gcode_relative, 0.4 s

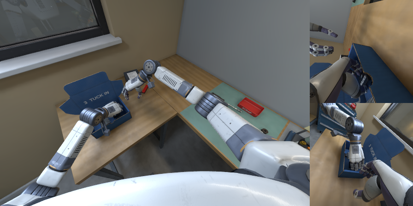R 573 71 1000, -1 10 -100, -5 99 10, 51, tips 15 14 124, 21 79 126, 4 80 125, -13 80 122, -28 82 109. L 546 206 893, 45 27 -85, -51 86 0, 38, tips 15 -20 124, 21 -73 126, 4 -71 125, -13 -66 122, -28 -67 109. Base. Head -7 52. Camera 124 -8 1502, 61 -7 -79, -12 -99 0

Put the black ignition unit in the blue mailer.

T1 G91 G1 X0.0 Y0.0 Z0.0 A0.0 B0.0 C0.0 S50.4
T2 G91 G1 X0.2 Y0.1 Z-7.7 A0.0 B0.0 C0.0 S22.9
